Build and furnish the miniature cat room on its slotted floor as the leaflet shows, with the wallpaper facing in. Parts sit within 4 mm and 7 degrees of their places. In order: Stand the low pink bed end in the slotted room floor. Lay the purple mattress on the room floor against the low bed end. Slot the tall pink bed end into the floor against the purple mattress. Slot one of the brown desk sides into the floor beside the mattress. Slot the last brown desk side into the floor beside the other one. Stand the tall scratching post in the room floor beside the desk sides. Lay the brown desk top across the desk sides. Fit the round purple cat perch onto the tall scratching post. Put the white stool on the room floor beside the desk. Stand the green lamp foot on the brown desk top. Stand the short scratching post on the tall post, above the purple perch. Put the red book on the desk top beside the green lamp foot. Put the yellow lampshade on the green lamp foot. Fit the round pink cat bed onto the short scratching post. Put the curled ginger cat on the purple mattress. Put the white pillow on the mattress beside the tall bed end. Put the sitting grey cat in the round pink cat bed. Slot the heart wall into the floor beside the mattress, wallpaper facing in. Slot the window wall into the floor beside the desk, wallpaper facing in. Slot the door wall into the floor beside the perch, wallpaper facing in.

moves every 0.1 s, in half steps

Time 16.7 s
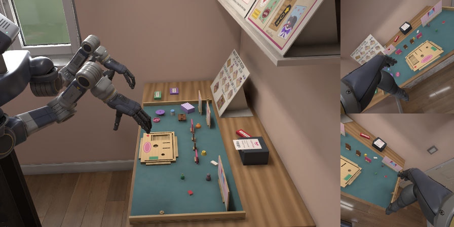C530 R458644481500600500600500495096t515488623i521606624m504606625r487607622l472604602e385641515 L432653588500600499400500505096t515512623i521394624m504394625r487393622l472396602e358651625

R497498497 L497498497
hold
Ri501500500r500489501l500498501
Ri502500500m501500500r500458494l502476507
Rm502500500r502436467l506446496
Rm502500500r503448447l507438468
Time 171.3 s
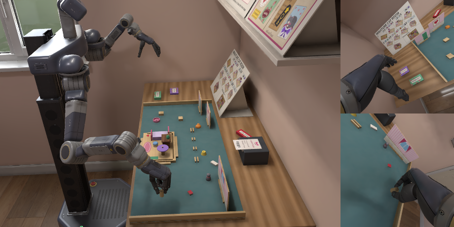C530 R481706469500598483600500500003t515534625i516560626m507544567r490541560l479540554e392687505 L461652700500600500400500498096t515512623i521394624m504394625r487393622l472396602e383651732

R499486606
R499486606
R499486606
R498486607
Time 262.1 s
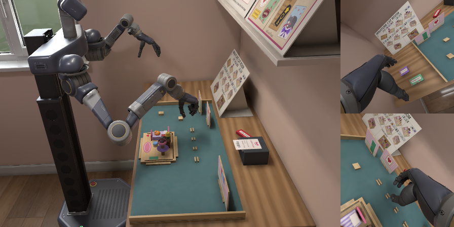C530 R514687578500600502589499546025t515526624i524567626m506565625r490540566l479539560e439671513 L461653700500600500400500498096t515512623i521394624m504394625r487393622l472396602e383651732

R563504578499536501500t500503500i500496500m500497500e569468564
R563504578497536500500i500499500m500499500e568466574
R563504578499536499500t500503499i499497499m500496499r500500499l500500499e562466582
R565504576499534499500t500502500i500499500m500499500r500500501l501500500
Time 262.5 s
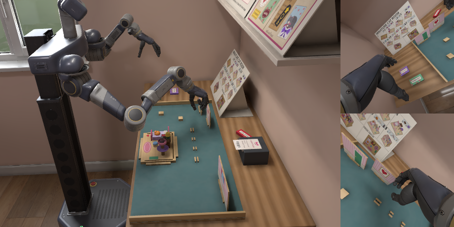C530 R528688595499600501598500521019t515529624i524564625m506562625r490540566l479539559e454664529 L461653700500600500400500498096t515512623i521394624m504394625r487393622l472396602e383651732

R562502574499534499500t500503499i500497499m500499499r500500499l500500499
R556502568499532499500t500504499i500497499m500499499r500500497l500500498
R544502552499526499500t500500501i500501500m500501500r500500501l500500501
R530500535499518499500t500499501i500502501r500500501l500500501
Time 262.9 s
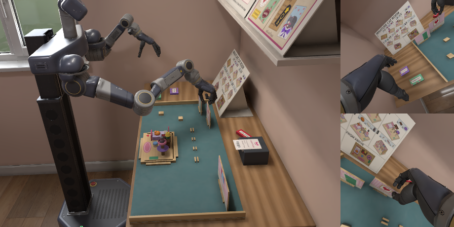C530 R540689609499600500600501500016t515532624i524562625m506562624r490540565l479539559e462656549 L461653700500600499400500498096t515512623i521394624m504394625r487393622l472396602e383651732

R518500519501512499500t500498501
R508500509501506499500
hold
hold
hold
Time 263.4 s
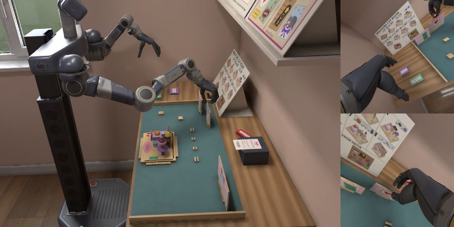C530 R542689611500600500600500497018t515531625i524564626m506563625r490540566l478539560e463654554 L461653700500600500400500498096t515512623i521394624m504394625r487393622l472396602e383651732

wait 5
R497498497
hold
hold
hold
R499508499500496500500
R500518497500492500500
